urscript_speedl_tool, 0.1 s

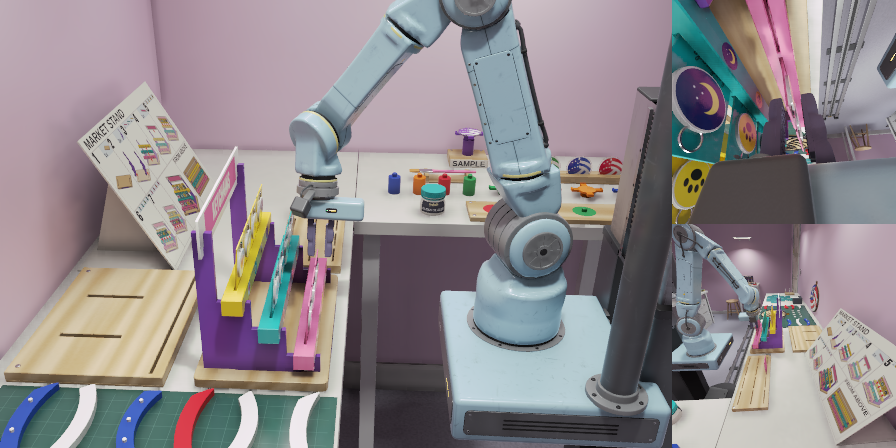R -33 550 1045, -5 97 -25, 100 3 -5, 16. Base. Camera 1498, 0 44 90, 100 0 0

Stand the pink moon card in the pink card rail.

speedl(in_tool([0.175, 0.006, -0.075, 0.00, 0.00, 0.00]), a=5)
rq_move(198)
set_base([0.000, 0.000, 0.00])
